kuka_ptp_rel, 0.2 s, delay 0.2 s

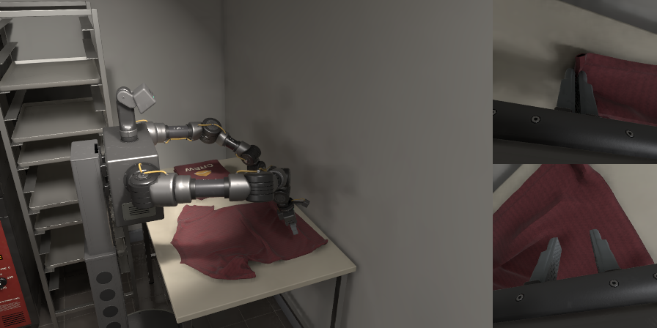R joints 93 22 -111 79 -58 -10 -15, 675 -192 95, 36 4 -93, -28 -95 -15, 40. L joints 87 12 -124 57 -43 -6 -33, 742 200 23, 45 2 -89, 9 -100 2, 3. Torso joints 761. Base. Camera -16 -1478 1079, 31 85 -43, 94 -34 1

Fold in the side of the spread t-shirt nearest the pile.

R: PTP_REL {A1 -0.75, A2 -1.11, A3 3.03, A4 6.05, A5 -3.91, A6 -1.10, A7 13.37}
L: PTP_REL {A1 0.05, A2 0.07, A3 0.02, A4 0.19, A5 -0.02, A6 -0.10, A7 0.06}
L: GRIP(5.2)
